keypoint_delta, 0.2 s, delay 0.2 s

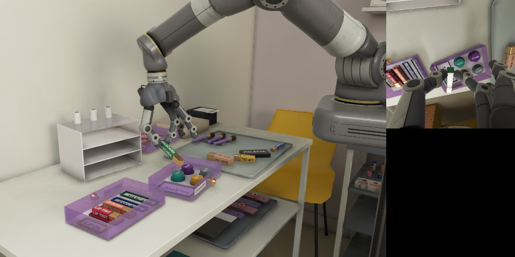R -90 319 1038, 7 100 -1, 78 -5 62, 12, tips 0 -19 175, 30 95 176, 0 17 177, -30 100 174. Base. Camera 460, 0 26 96, 100 -1 0

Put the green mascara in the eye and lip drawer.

R438496404502501517475502509t500512495i500501500m500481492r500495503 B500500500
